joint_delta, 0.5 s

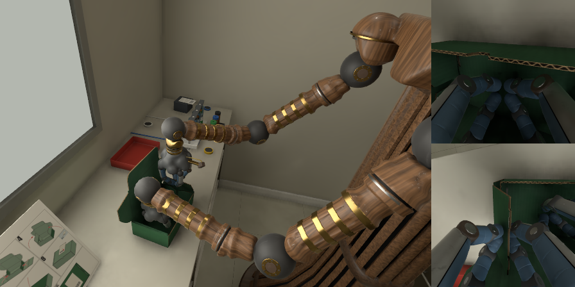R joints 13 38 -50 86 23 -116 5, 682 -68 132, -2 -16 -99, 83 55 -11, 5, tips 0 -12 178, 13 1 179, 2 12 179, -12 -2 178. L joints 17 30 -41 73 45 -90 -34, 698 28 25, -7 -43 -90, -56 76 -32, 14, tips 0 16 178, 18 0 179, 0 -18 179, -18 -1 178. Torso joints 530. Base. Camera 501 673 846, 4 -83 -56, -98 -13 12

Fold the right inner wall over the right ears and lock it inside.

R502497503497506507495507t500496500i503500500m500504500r497500500 L496497499480500513493526t500525509i501500500m500500500r465510511 T498
